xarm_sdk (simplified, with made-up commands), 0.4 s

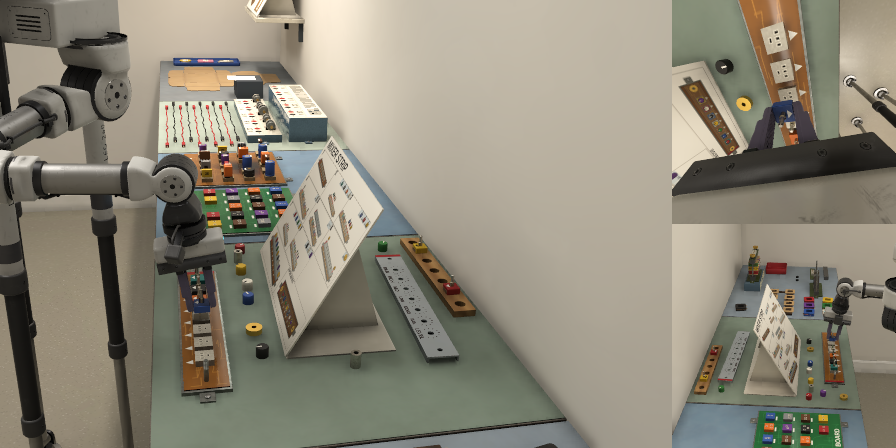R 579 -236 74, 13 7 -99, -86 -48 -15, 27. Base. Camera 1088 -1189 670, -26 89 -39, 95 30 4
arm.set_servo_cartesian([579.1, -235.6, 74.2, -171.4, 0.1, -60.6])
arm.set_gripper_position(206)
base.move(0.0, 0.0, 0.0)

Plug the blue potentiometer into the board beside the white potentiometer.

arm.set_servo_cartesian([579.1, -236.0, 61.3, -171.1, 0.4, -60.6])
arm.set_gripper_position(4)
base.move(0.1, -0.2, 0.0)
